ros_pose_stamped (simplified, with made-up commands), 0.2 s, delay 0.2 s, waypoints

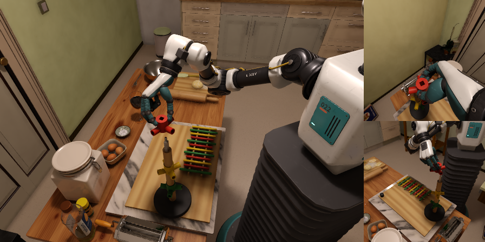R 455 -240 1223, 2 56 -83, 100 -6 -2, 30, tips 15 22 125, 25 66 126, 6 67 125, -10 43 56, -22 42 50. Base. Camera 573 282 1712, -24 -69 -69, -93 36 -3
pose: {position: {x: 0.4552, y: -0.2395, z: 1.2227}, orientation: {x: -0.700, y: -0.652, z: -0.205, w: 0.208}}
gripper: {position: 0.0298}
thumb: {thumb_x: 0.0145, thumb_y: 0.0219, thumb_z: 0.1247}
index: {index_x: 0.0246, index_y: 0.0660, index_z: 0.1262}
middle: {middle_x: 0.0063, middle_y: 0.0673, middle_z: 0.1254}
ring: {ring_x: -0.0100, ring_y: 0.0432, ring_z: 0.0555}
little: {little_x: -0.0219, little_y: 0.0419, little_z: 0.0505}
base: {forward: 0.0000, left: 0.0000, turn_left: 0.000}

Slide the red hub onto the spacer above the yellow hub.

pose: {position: {x: 0.4574, y: -0.2174, z: 1.2149}, orientation: {x: -0.666, y: -0.683, z: -0.207, w: 0.218}}
gripper: {position: 0.0152}
thumb: {thumb_x: 0.0169, thumb_y: 0.0329, thumb_z: 0.1226}
index: {index_x: 0.0233, index_y: 0.0581, index_z: 0.1242}
middle: {middle_x: 0.0061, middle_y: 0.0638, middle_z: 0.1242}
ring: {ring_x: -0.0102, ring_y: 0.0434, ring_z: 0.0554}
little: {little_x: -0.0212, little_y: 0.0410, little_z: 0.0513}
base: {forward: -0.0001, left: -0.0002, turn_left: 0.000}
